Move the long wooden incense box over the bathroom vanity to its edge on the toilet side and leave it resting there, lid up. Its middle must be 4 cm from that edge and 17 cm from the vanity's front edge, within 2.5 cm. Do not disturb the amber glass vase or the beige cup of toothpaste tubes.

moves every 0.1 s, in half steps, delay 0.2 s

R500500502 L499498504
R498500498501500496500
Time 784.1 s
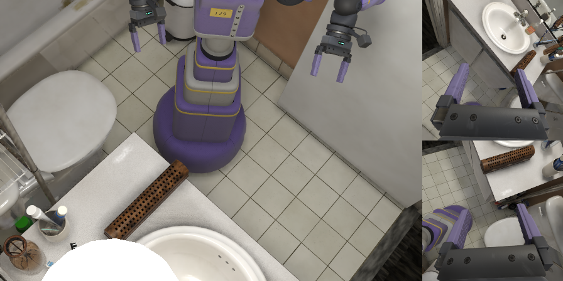C567 R495806436519575436418476448068e450806491 L607792411481553418405469502068e650790488

R495502491499500492500
R493508477496500483500 L502500502
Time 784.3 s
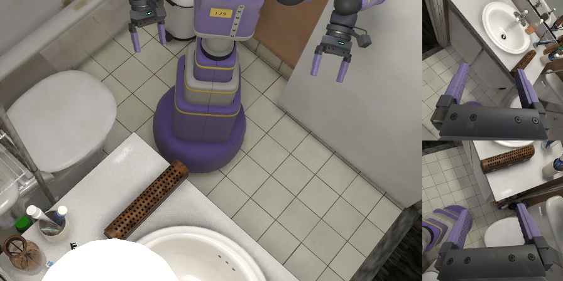C567 R495806436519575437418477448068e450806491 L607792411481553418405469502068e650790488

R490516460492504475500
R486520445488508472500
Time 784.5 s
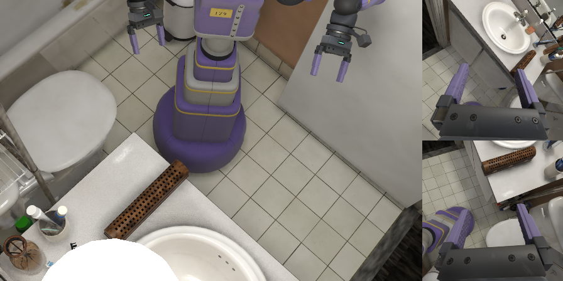C567 R495807434522574436417480448068e451807490 L607792411481553418405469502068e650790488

R487520435484514471500
R490520428484520471500
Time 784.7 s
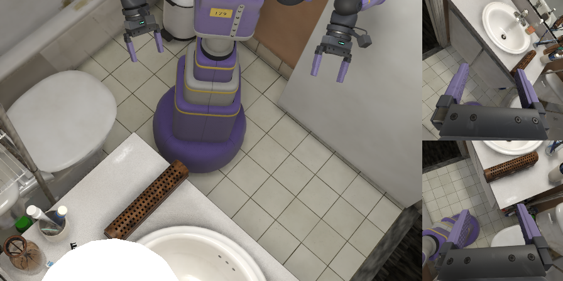C567 R493809428529569433414487450068e451813490 L607792411481553418405469502068e650790487

R493520420488522472500
R495516422495524477500
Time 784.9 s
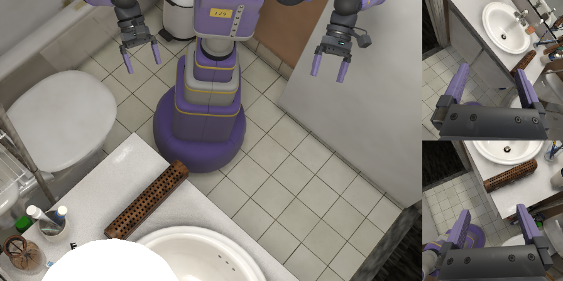C567 R492811420532562428411494456068e452818489 L607792411481553418405470502068e650791488

R494512432500526484500e491452478
R490508442502526486500e507494454
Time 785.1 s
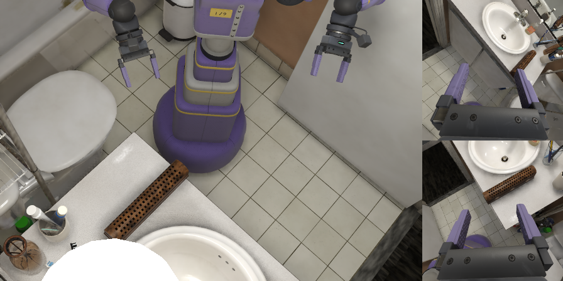C567 R492814411532556424407503463068e453818488 L607792411481553418405470502068e650791488

R497508439508528489500
R508510430514530490500
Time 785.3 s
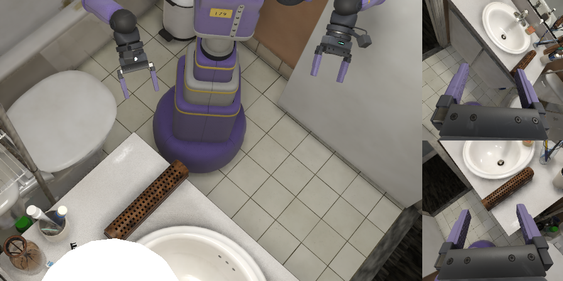C567 R491815404527556421404508473068e452813486 L607792411481553418405470502068e650791488

R514510431517532494500
R515512440519532497500
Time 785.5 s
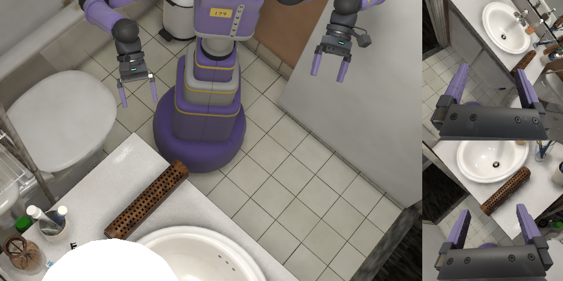C567 R491817396521558421402513483068e454816478 L607792411481553418405470502068e650791488

R513512449518532499500
R515512454520532501500
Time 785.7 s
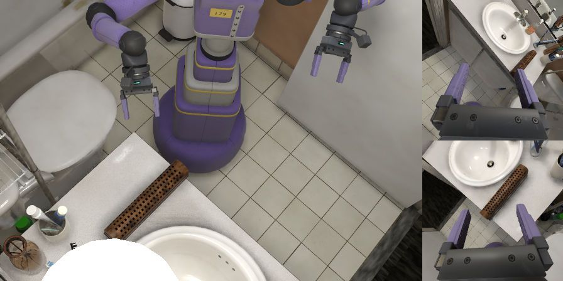C567 R492818388513563424401516496068e460819467 L607792411481553418405470502068e650791488

R517512456520534501500
R516514458518534503500
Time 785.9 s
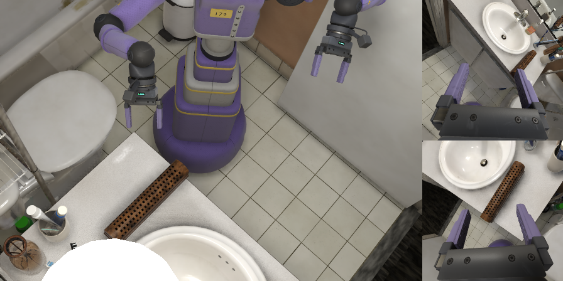C567 R494820383505569427402516509068e465819458 L607792411481553418405470502068e650791488

R516514462518534505500
R517514466518534505500
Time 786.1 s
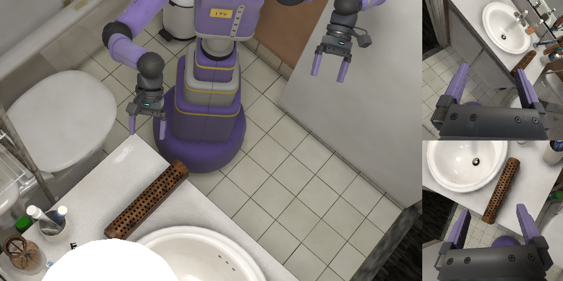C567 R496822377496574433404515522068e472818451 L607792411481553418405470502068e650791488

R519514468516534504500e563462459
R520514471514534504500e562450465
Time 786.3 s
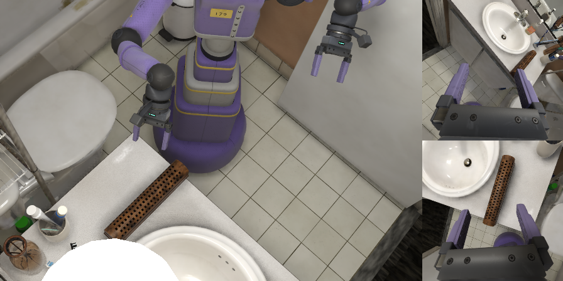C567 R498824373487579440407511535068e479816445 L607792411481553418405470502068e650791488

R520512475511534506500e569448468
R517510478509532505500e581458473
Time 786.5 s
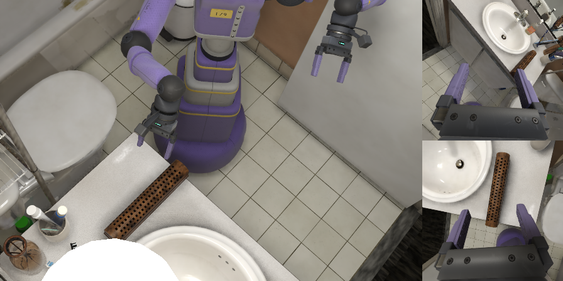C567 R500826369478582447412507547068e485812441 L607792411481553418405469502068e650791488

R512508486505526505500e573470482
R509504493501518504500e556476490 L497498504
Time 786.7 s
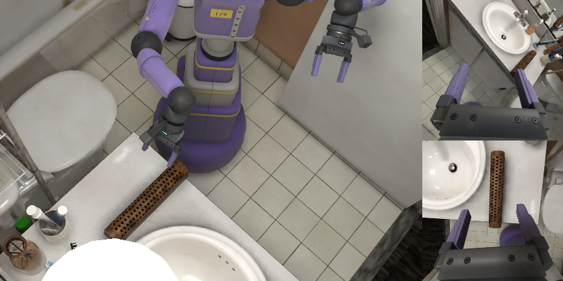C567 R503827366470583454418503558068e492806438 L607792411481553418405469502068e650791488

R502500500e531488494
Re512496498
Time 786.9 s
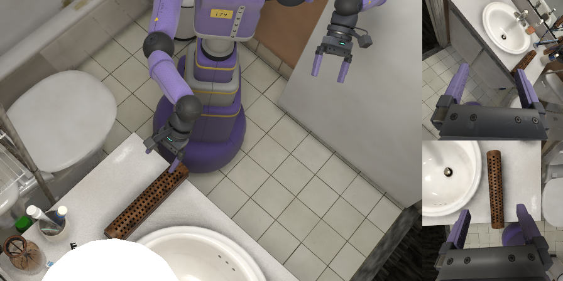C567 R504828364465584458424500565068e500803436 L608792411481553418405469502068e650791488

hold
hold
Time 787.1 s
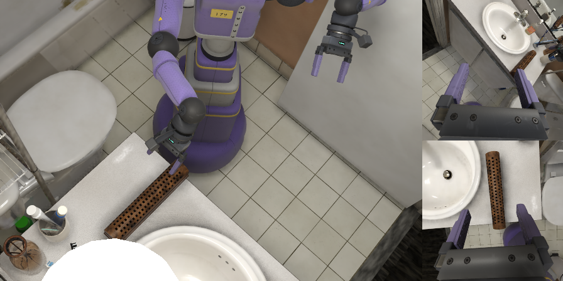C567 R505828363463583459425500566068e503802435 L607792411481553418405469502068e650791488

hold
hold
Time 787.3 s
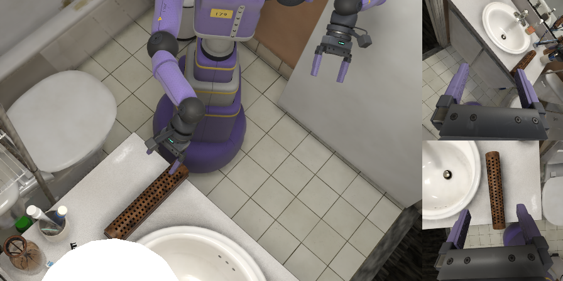C567 R504828364463583459425500566068e503802435 L607792411481553418405470502068e650790488

R497502506 L499500504
R497510506e506504499 L497508504e498504500
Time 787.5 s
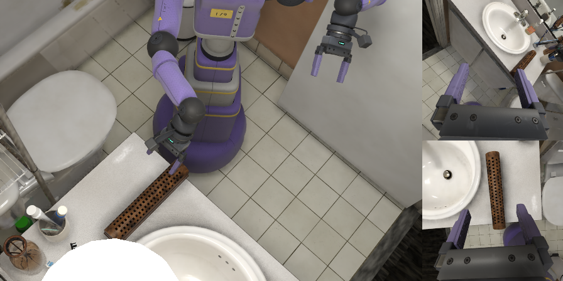C567 R504828363463583459425500566068e503802435 L607792411481553418405469502068e650791488

R497522506e505516497 L497522504e498514500
R497532506e503528496 L498532502e498524500
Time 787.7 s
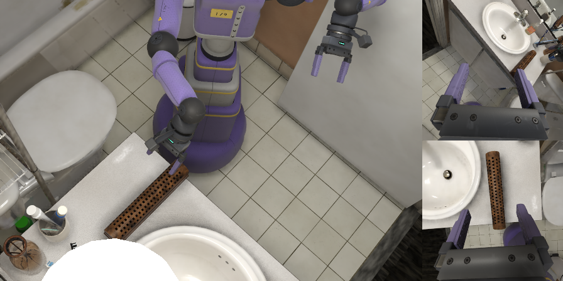C567 R504829363463583459425500566068e503802435 L607792411481553418405469502068e650791488

R497542506e501536496 L498540502e500536498
R497542506e501536496 L499542504e500540498
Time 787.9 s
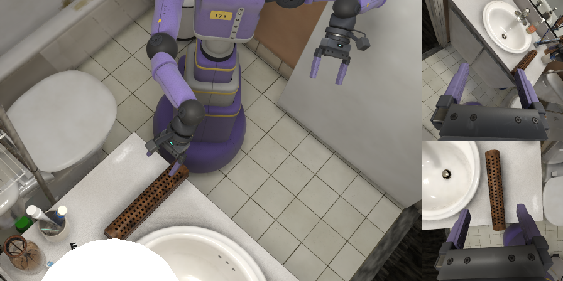C567 R504832363463583459425500566068e502804435 L607795411481553418405470502068e650793488

R499534506500500500500e501530496 L499534504e500532498
R497532506e503532494 L499532506e499530496
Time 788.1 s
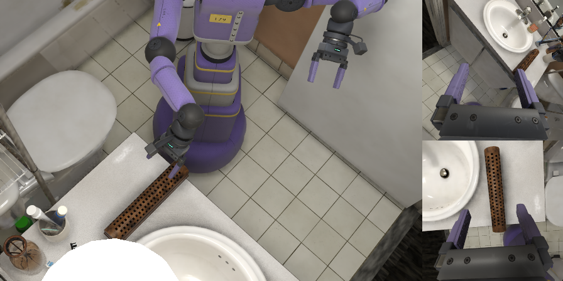C567 R504837363463583459425500566068e501808435 L607800410481553418405469502068e650797487

R497532506e503534494 L499534506e499532496
R497530506e503532494 L499530504e498528498
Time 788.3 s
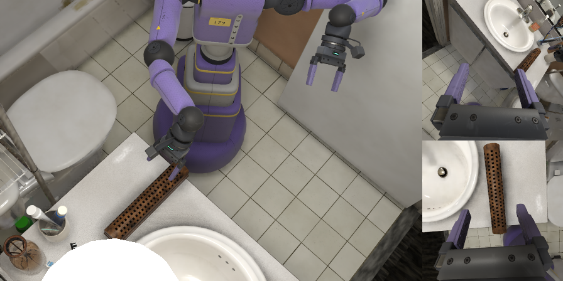C567 R505841363463583459425500566068e501812434 L607804410481553418405469502068e651802487

R497530506e501530494 L497530504e499526496
R499528506e501528496 L497528504e499526496
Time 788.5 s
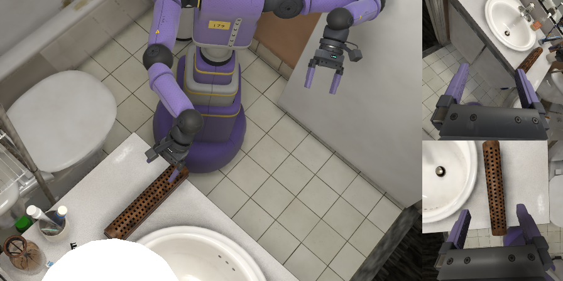C567 R504845363463583459425500566068e500816434 L607808411481553418405469502068e651806486

R497528506e503528494 L499526504e498528498
R497530506e503532494 L499530504e498532498
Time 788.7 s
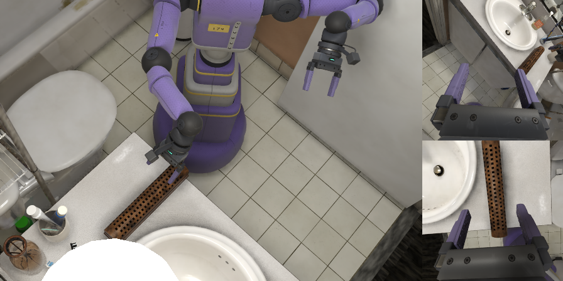C567 R504848363463583459425500566068e499819434 L607811410481553418405469502068e651810486

R497534506e501536492 L499534504e499534496
R499538504e501538494 L499538504e499538494
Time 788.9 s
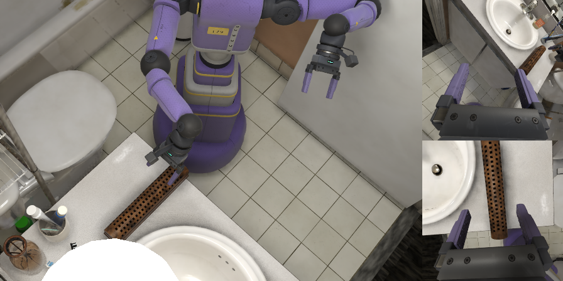C567 R504852363463583459425500566068e498822433 L607814410481553418405469502068e651814486

R499536504e503536494 L499536504e499540494
R497530506e501532492 L499530504e499532496
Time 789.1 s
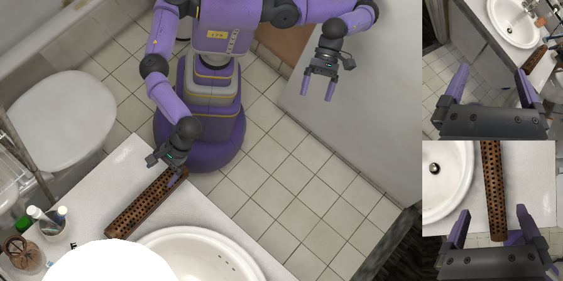C567 R504856363463583459425500566068e498826433 L607819410481553418405469502068e651818485

R497534506e501536494 L499534506e499538496
R497532504e503534494 L499532506e499534496
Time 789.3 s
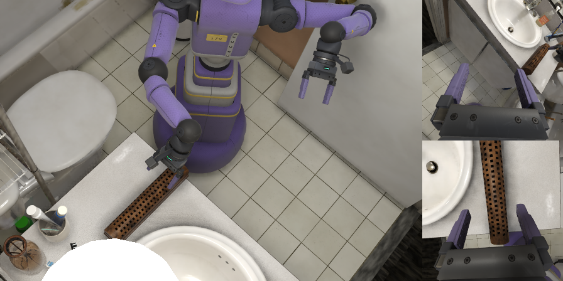C567 R505860363463583459425500566068e497831433 L607823410481553418405469502068e651824484

R497528504e503530494 L499528504e499530496
R497528506e501530494 L499530504e499532494
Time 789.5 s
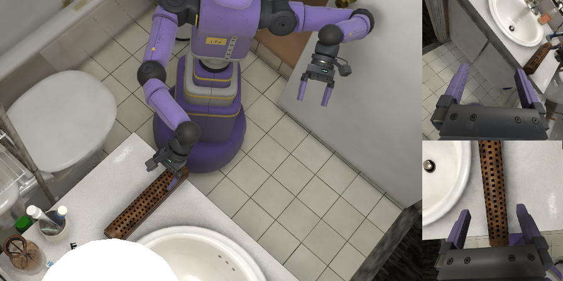C567 R504864363463583459425500566068e496834432 L607826410481553418405469502068e651828483

R499528506e501530494 L499530504e499534492
R499528504e501530494 L501528506e499534492
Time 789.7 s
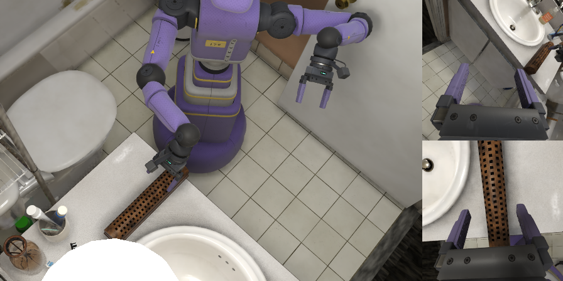C567 R504867363463583459425500566068e495838432 L607829410481553418405469502068e651832483

R497528504e501532494 L501530506e499536494
R497524506e499532492 L499528506e500530498
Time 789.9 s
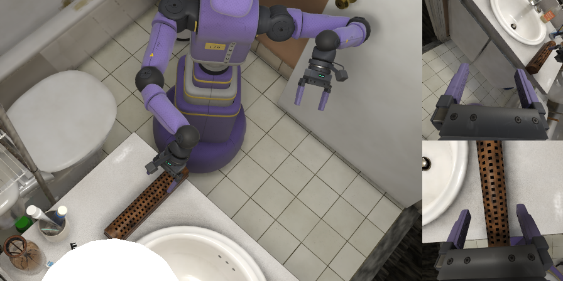C567 R504870364463583459425500566068e495841431 L607833410481553418405469502068e651836482

R497514506e501524494 L499518506e500516502
hold
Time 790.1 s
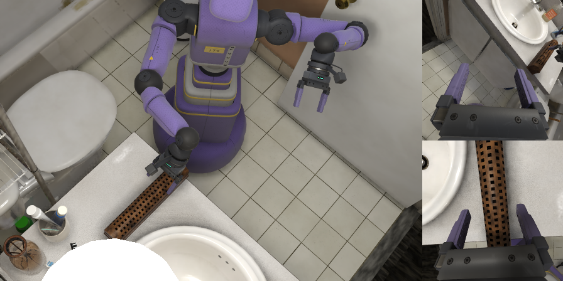C567 R504873364463583459425500566068e494845431 L607836410481553418405469502068e651841481

L501500506
hold
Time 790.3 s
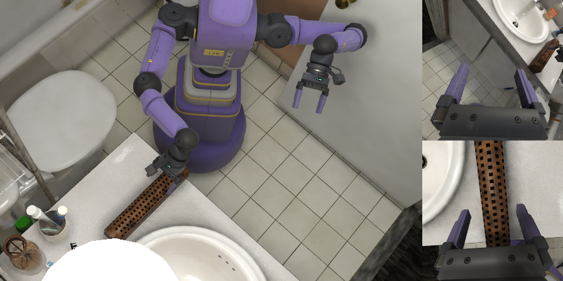C567 R504874364463583459425500566068e493848431 L607838411481553418405469502068e651843481

hold
hold
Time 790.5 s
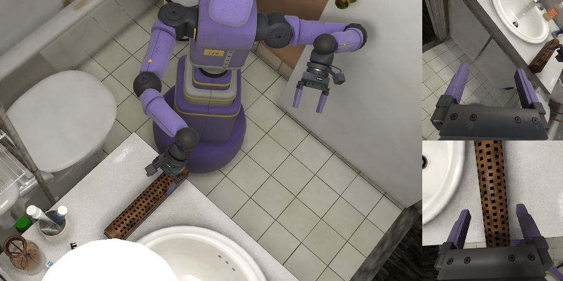C567 R504874364463583459425500566068e493848431 L607837411481553418405469502068e651843481

R494510499503502496500
R490522497505502493500
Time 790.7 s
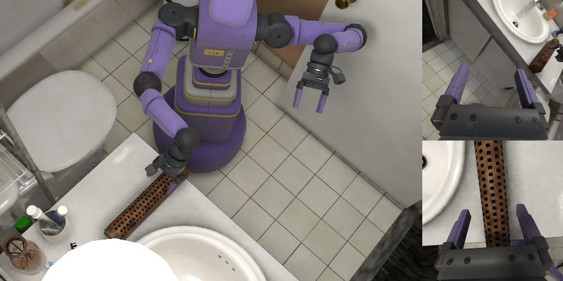C567 R504874364463583459425500566068e493848431 L607837411481553418405469502068e651843481

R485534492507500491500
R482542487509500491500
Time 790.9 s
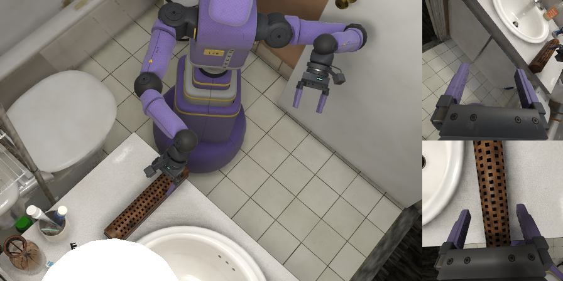C567 R504876363464585460426500567068e494848430 L607837411481553418405469502068e651843481

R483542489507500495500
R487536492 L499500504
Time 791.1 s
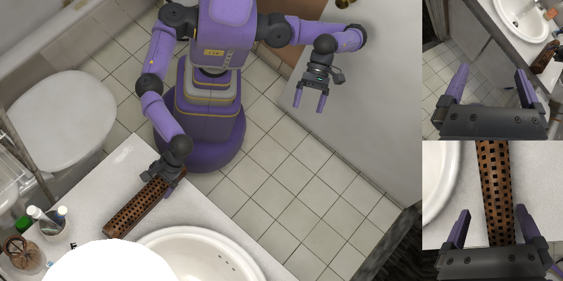C567 R502880361467587463426500567068e495849430 L607837411481553418405469502068e651843481

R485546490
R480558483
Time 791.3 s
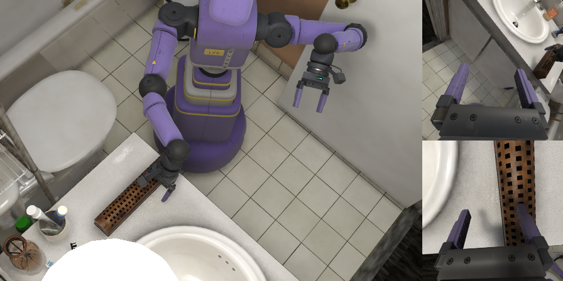C567 R501882361468588465426499567068e497849430 L608837412481553417405469502068e651843481

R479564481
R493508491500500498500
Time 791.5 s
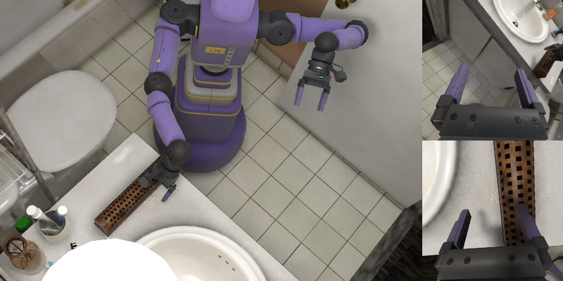C567 R501882361466587465426497567067e500849429 L608837413481553417405469502068e651842481

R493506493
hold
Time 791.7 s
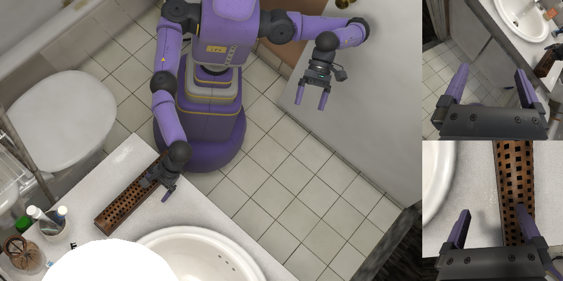C567 R501883361463587468426494567068e503848429 L609838413481553417405469502068e651841482

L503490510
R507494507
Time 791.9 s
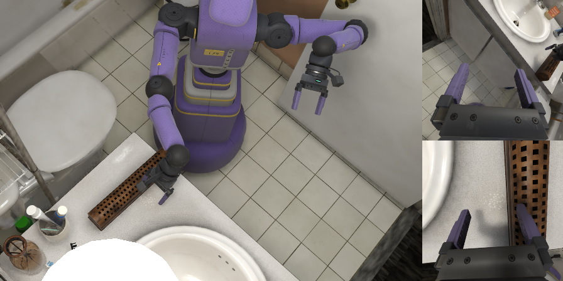C567 R499884359464588468426494567068e502849429 L606838410481554418405470502068e651841482

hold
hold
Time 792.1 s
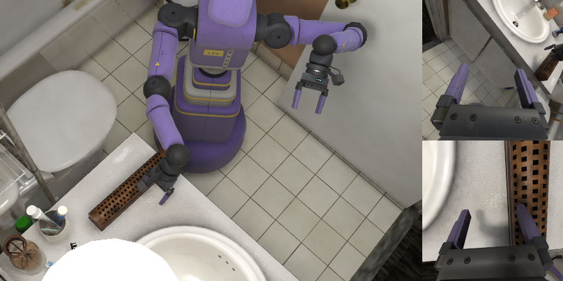C567 R500883359465588467426496567068e501849429 L607838411481554418405470502068e651842481

R501484508
R500468514499500496500
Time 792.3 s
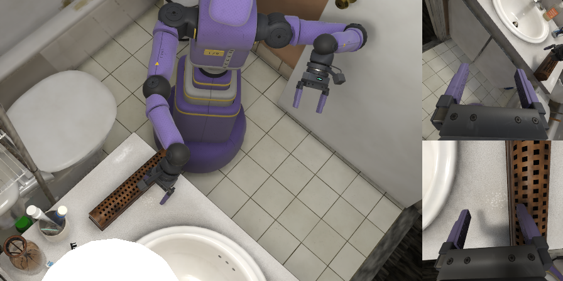C567 R500883359465588466426497567068e500849429 L607837411481553418405469502068e651843481

R490466527499502494500
R476472537501502494500
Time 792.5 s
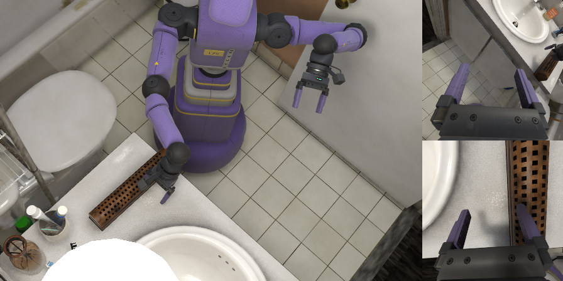C567 R500881359466588466426497567068e499848429 L607837411481553418405469502068e651843481

R466484541501502494500
R462498541499504494500
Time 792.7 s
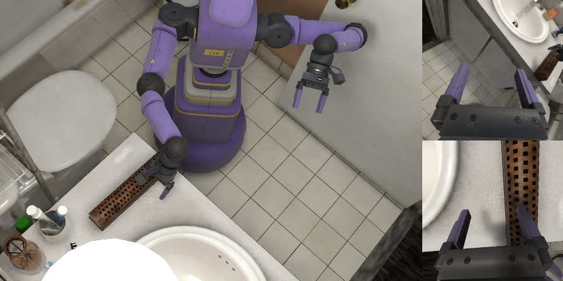C567 R499877362468588466426499567068e496847430 L607837411481553418405469502068e651843481

R463514531501502494500 L501500504
R469526518501502496500
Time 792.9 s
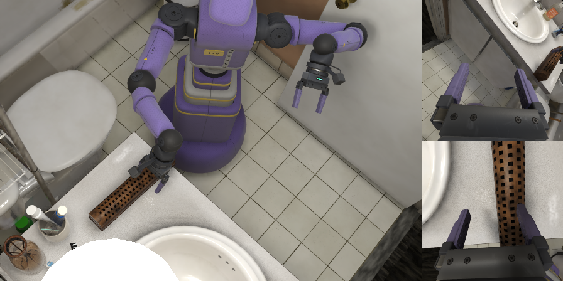C567 R495876366470589466427501568068e489848432 L607837411481553418405469502068e651843481

R475538504
R480546495
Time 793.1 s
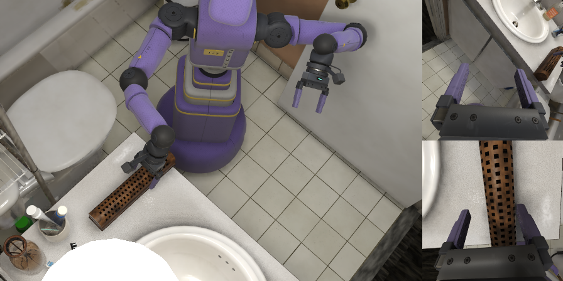C567 R491878369471590466427502568068e483850434 L607837411481553418405469502068e651843481

R483544491
R487538492
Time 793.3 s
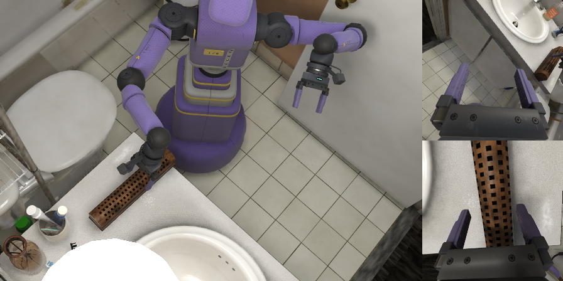C567 R489883369471590466428503569068e481852436 L607837411481553418405469502068e651843481

R491528495
R494516497
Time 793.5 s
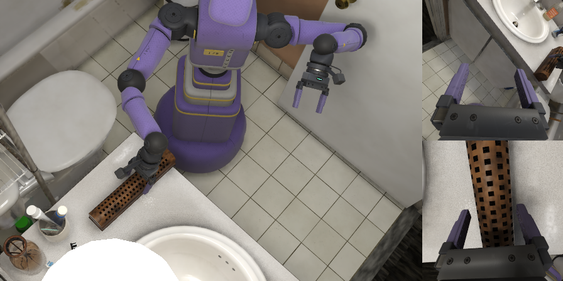C567 R487888367471590466428503569068e481854436 L607837411481553418405469502068e651843481

R496508501
hold
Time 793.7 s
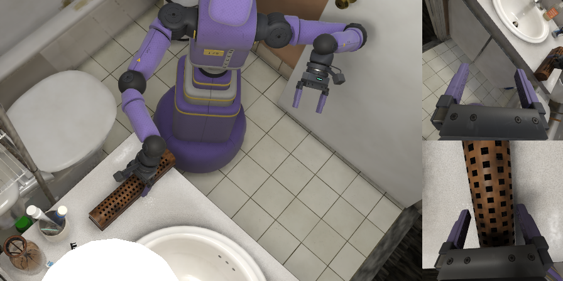C567 R486890366471590466428502569068e482855436 L607837411481553418405469502068e651843481

hold
R499498504500500500460
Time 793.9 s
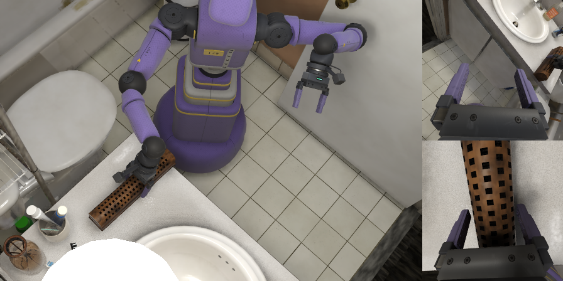C567 R486891366471590466428503569068e482855435 L607837411481553418405469502068e651843481

R499498504500500500460
R499498504500500500460
R499498504500500500460
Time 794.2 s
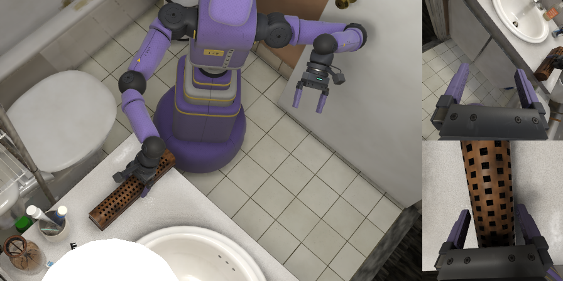C567 R486891366471590466428502569068e482855436 L607837411481553418405469502068e651843481

R500498502500500500490
R499498504500500498490
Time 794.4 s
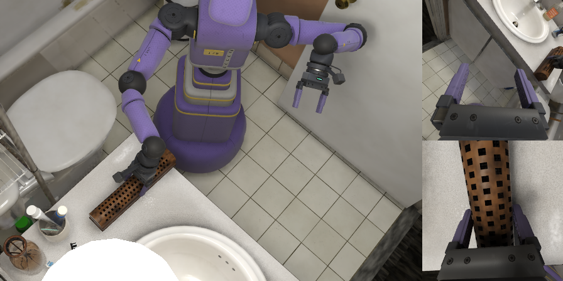C567 R486891366471590466428502569056e482855435 L607837411481553418405469502068e651843481

R499496504500500500490
R499488504
